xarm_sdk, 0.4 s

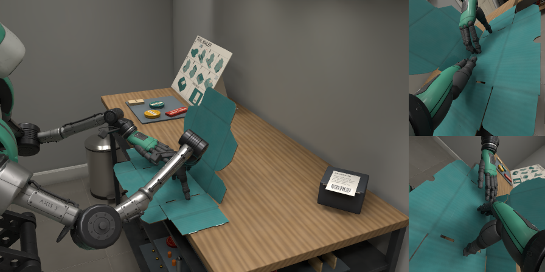R 590 -56 795, 7 2 -100, 5 100 3, 96, tips 15 -12 123, 21 106 124, 4 106 125, -13 107 121, -28 105 102. L 548 129 764, 14 -14 -98, -67 71 -20, 29, tips 56 -104 74, 27 -143 97, 5 -153 102, -18 -144 97, -40 -123 85. Base. Camera 216 -1054 1452, 37 83 -42, 91 -40 1
right.set_servo_cartesian([589.6, -55.7, 794.8, 178.5, 4.1, 176.9])
right.set_gripper_position(850)
right.move_thumb(14.7, -12.4, 122.9)
right.move_index(21.2, 105.9, 124.1)
right.move_middle(4.1, 105.9, 125.2)
right.move_ring(-12.6, 107.4, 121.2)
right.move_little(-27.9, 104.6, 102.0)
left.set_servo_cartesian([547.9, 129.0, 763.6, -168.3, 0.2, -136.6])
left.set_gripper_position(260)
left.move_thumb(55.5, -103.9, 74.3)
left.move_index(27.1, -143.1, 97.3)
left.move_middle(4.5, -153.2, 101.8)
left.move_ring(-18.0, -144.5, 97.1)
left.move_little(-40.1, -122.5, 85.5)
base.move(0.0, 0.0, 0.0)

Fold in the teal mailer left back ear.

right.set_servo_cartesian([589.7, -56.6, 784.1, 180.2, 3.4, 176.8])
right.move_thumb(15.2, -12.0, 123.4)
right.move_index(21.4, 105.9, 124.0)
right.move_middle(2.1, 108.9, 126.2)
right.move_ring(-12.5, 107.2, 121.2)
right.move_little(-27.8, 104.1, 102.2)
left.set_servo_cartesian([550.5, 127.0, 762.2, -168.3, 0.2, -136.1])
left.set_gripper_position(259)
left.move_thumb(55.7, -103.7, 74.4)
left.move_index(27.7, -143.4, 97.0)
left.move_middle(4.3, -152.9, 102.1)
left.move_ring(-17.0, -143.5, 99.1)
left.move_little(-40.2, -122.5, 85.5)
base.move(0.2, 0.1, 0.0)
